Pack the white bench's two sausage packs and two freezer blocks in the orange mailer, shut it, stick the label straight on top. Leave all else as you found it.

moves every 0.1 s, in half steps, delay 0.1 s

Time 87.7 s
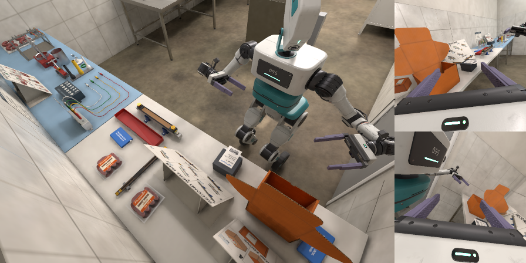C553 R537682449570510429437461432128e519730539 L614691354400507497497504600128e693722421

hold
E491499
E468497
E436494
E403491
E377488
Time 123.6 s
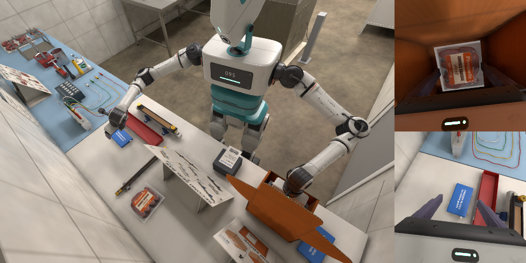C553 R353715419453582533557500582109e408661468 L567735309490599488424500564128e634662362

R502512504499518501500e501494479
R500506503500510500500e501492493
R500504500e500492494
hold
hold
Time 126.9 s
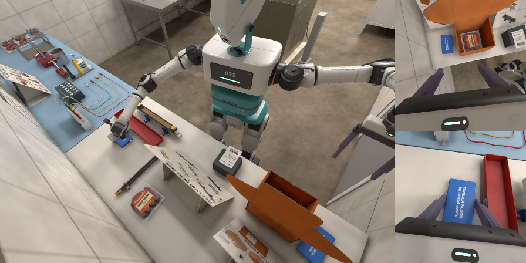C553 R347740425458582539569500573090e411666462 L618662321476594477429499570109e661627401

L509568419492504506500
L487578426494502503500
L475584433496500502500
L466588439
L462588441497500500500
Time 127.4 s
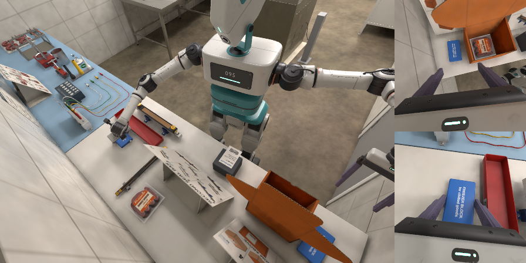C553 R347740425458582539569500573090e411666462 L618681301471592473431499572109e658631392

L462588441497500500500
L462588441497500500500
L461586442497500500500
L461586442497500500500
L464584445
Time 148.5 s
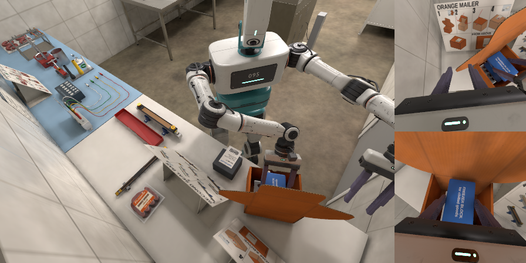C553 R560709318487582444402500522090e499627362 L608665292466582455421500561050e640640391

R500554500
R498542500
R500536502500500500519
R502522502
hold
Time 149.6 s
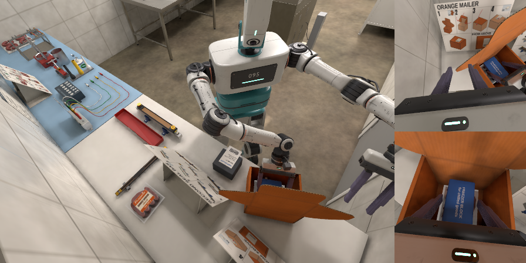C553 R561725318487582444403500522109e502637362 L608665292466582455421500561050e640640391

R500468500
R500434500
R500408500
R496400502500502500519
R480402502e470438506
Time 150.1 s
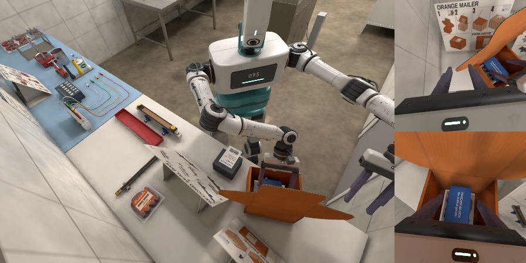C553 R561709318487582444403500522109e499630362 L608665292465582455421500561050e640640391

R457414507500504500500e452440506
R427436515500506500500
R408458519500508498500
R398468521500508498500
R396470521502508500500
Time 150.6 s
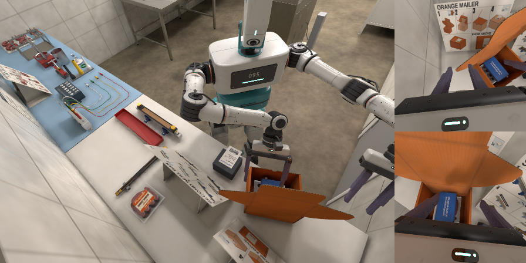C553 R543691322486582444404502527128e483616363 L608665292465582455421500561050e640640391

R398470523502508500500
R398470521500508498500e405480530
R396468521500510498500e404482538
R396468521500510500500e405490544
R396470521500508500500e406496552
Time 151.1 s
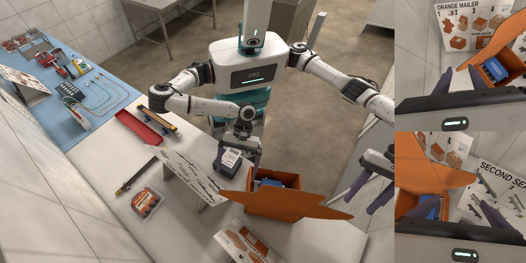C553 R515682328484582445406504533128e456610370 L608665292465582455421500561050e640639391

R396470521500508500500
R396470523500510500500
R396470523502510500500
R396468521500508500500
R396468521500508498500
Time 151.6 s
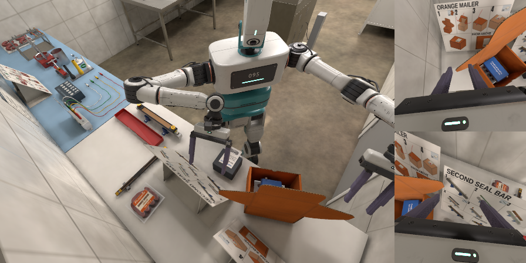C553 R487673334481582446408506540128e430613387 L608665292465582455421500561050e640640391

R396470521500508498500
R396470521500508500500
R396472519502510500500
R395476517502510500500
R394492509506510497500
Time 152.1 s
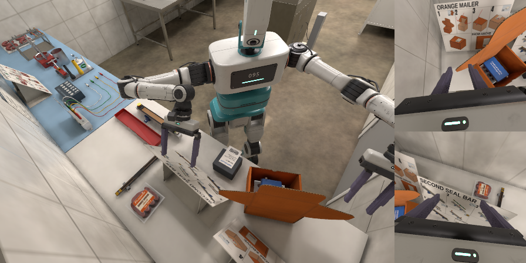C553 R459665340480582447412508546128e411628409 L608665292465582455421500561050e640640391

R396512503509508495500
R402534492515508492500
R411554481519508492500
R424570471523506491500
R436580468523504491500
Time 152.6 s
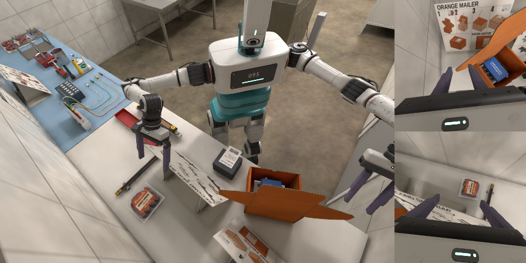C553 R433673338483590460415507553128e407641423 L608665292465582455421500561050e640640391

R443582465523504491500
R445584464523504489500
R445584462525504489500
R445584462525504489500e521466441
R447582462523504489500
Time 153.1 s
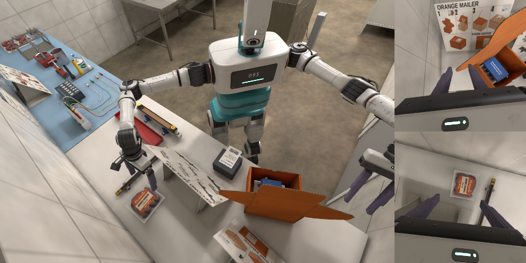C553 R417696329492598483418503557128e408637415 L608665292466582455421500561050e640640391

R447576464521504491500
R458566471517504494500
R471546477511502495500
R486524488506500497500
R495508495
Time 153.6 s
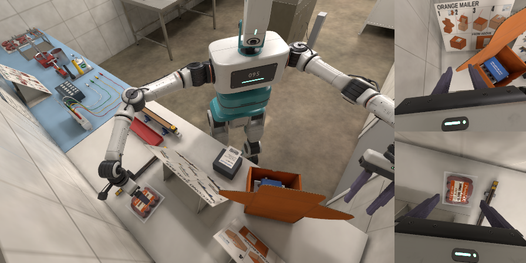C553 R406713322501600500420500559128e417633396 L608666292466582455421500561050e640639391

R500502496
hold
hold
hold
hold
R502524498
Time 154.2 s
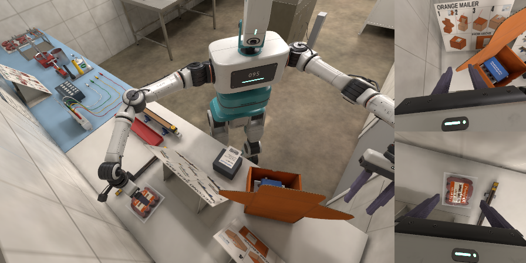C553 R406713321500600500419500559128e418633394 L608665292466582455421500561050e640639391

R503550496
R505568495
R507572493
R505564495
R502550498
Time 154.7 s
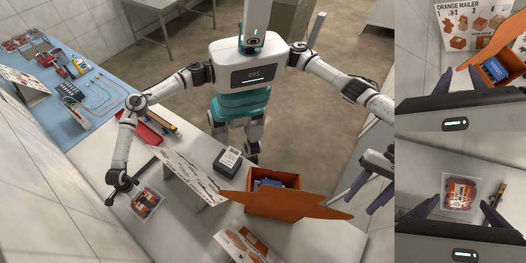C553 R407728320500600501419500559128e421639389 L608665292466582455421500561050e640639391

R502540498498502500500
R500534500
R500520500
hold
hold
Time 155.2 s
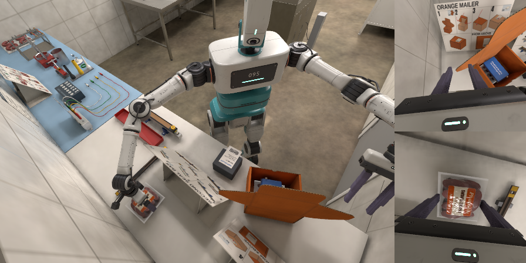C553 R407737320500600500420500560128e423642388 L608665292466582455421500561050e640639391

R500500500500500500460
R500500500500500500460
R500500500500500500460
R500500500500500500460
R500500500500500500490
R500500500500500500490
R500500500500500500490
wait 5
R500488500
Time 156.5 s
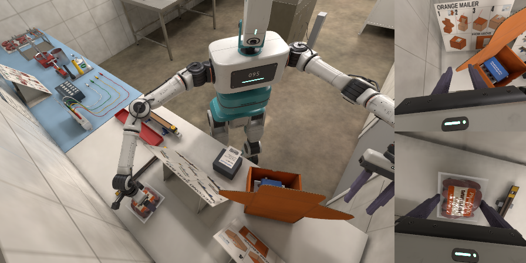C553 R407737320500600500420500560125e423642388 L608665292466582455421500561050e640639391

R500474498
R500460498
R500452500500498500500
R500450500
R500450500
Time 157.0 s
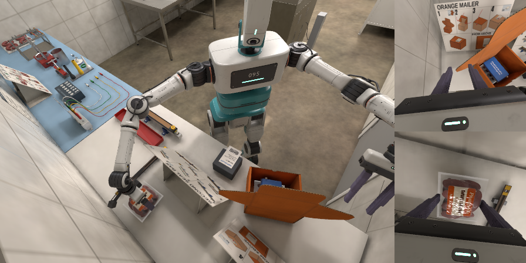C553 R407728320500600500419500559125e421639390 L608665292466582455421500561050e640639391

R502448500498500502500
R502442500496500502500
R502428500494498503500
R500414500495498505500e487472526
R502402500493500505500e489468522
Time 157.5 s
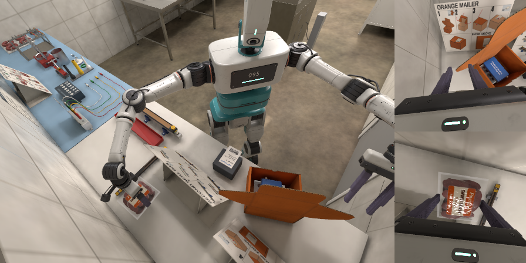C553 R407712319497600496419500559125e418634395 L608665292466582455421500561050e640639391

R502392500493500505500
R502388500493498507500
R502390500491498507500
R506390501491498505500
R513390504491498505500
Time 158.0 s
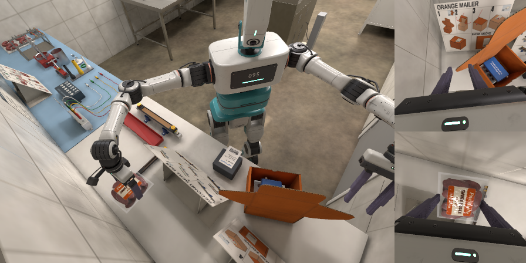C553 R408683319491599488418500558125e415627401 L608665292465582455421500561050e640640391

R530396512491496507500
R547406522491496507500
R564424532491494507500
R577442539491492505500
R590462543493492505500
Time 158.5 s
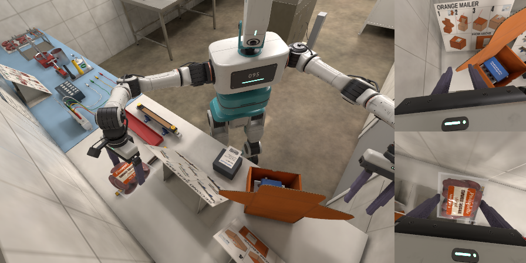C553 R419658325485597478416500554125e413624406 L608665292465582455421500561050e640640391

R596478547494492503500e496496513
R599488548494492503500e497492510
R601490548494492503500
R602496546496492502500
R606500539498492500500
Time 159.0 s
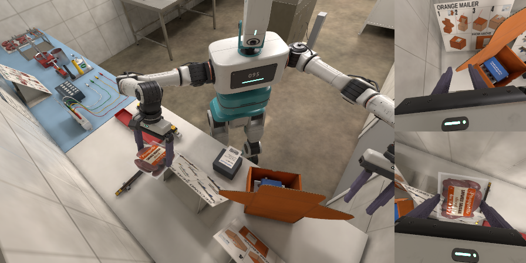C553 R445653338483594470413500548125e412623409 L608665292466582455421500561050e640639391

R607508533498492500500
R610516527500492500500e528458468
R611524521502492500500e536452461
R611528515502492498500e545452456
R608534507502492498500
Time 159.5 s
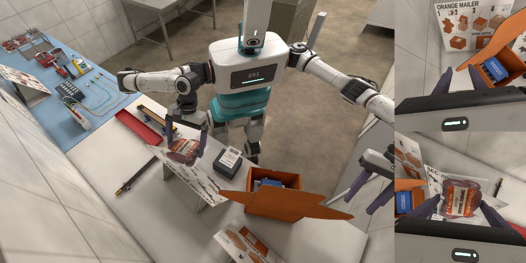C553 R474657345483593467409499543125e419614402 L608665292466582455421500561050e640640391

R607538503504492498500
R609540501504492498500
R609542501503492496500
R609542501503492496500e580476444
R607542499504492498500e586478447
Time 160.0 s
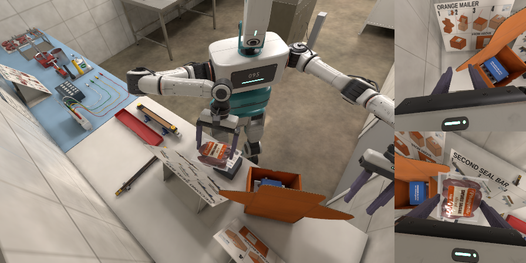C553 R502667346487594468407499536125e436604386 L608665292466582455421500561050e640640391

R607542499504492498500e590488449
R606544495506492497500e593498450
R605544485505492495500e593508454
R604544477505494495500e592518459
R599544466507494495500e588528463
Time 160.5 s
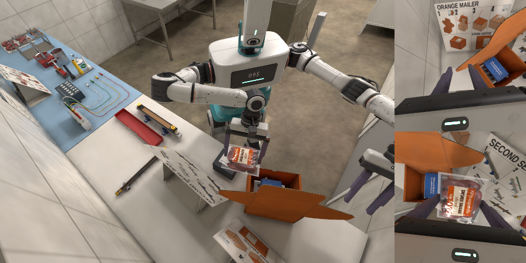C553 R530678343490595472405499530125e461601373 L608665292466582455421500561050e640639391

R593544454509494495500e585536467
R586544443511494495500e579542472
R577542438509494495500
R567536441509496495500
R558530449507496495500
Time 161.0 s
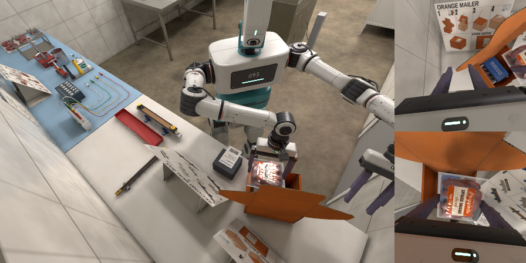C553 R552689329494598481403499525125e484611365 L608665292466582455421500561050e640640391

R545524458505496495500
R533518470504498498500
R518510484
hold
hold
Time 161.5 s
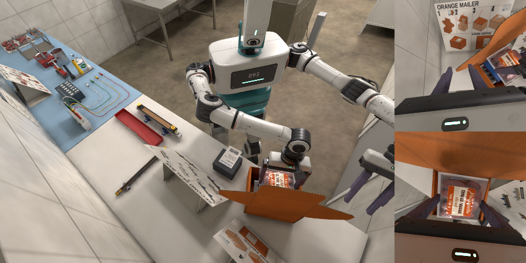C553 R561694321495599485403499523125e497619363 L608666292466582455421500561050e640640391

hold
R502508500
R502518500
R500530500
R500540500500500498500
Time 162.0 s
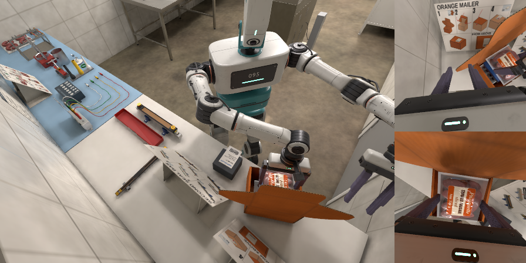C553 R561698321496599485403499523125e497621363 L608665292466582455421500561050e640640391

R500550500
R500556500
R502554500
R502546500
R500536500
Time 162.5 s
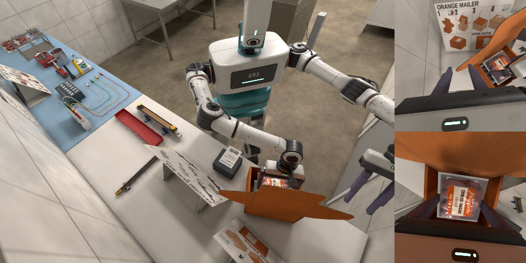C553 R562711321497599485403500523125e497627361 L608665292466582455421500561050e640640391

R500530500500500500510
R500518500
hold
hold
hold
hold
